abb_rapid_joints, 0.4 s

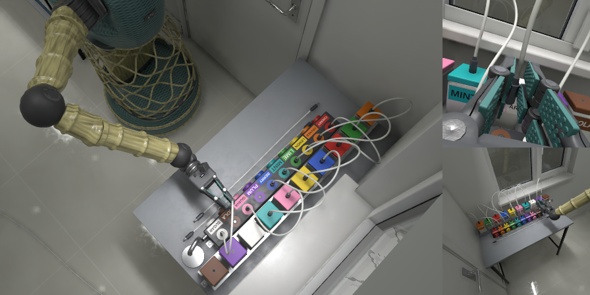R joints 130 38 19 110 -14 62 148, 915 -349 210, 100 -5 1, -5 -100 -1, 14. Torso joints 564. Base. Camera 1115 -549 1630, -23 22 -95, 74 67 -2
MoveAbsJ [129.8,38.2,18.9,110.1,-13.6,61.7,147.5], vmax, fine, tool0;
g_MoveTo 13.9;
Set_torso [564.3];
Set_base [0.0,0.0,0.0];

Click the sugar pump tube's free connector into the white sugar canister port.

MoveAbsJ [124.1,34.2,21.9,96.5,-13.9,54.6,150.6], vmax, fine, tool0;
g_MoveTo 0.0;
Set_torso [563.2];
Set_base [-0.1,0.0,0.0];
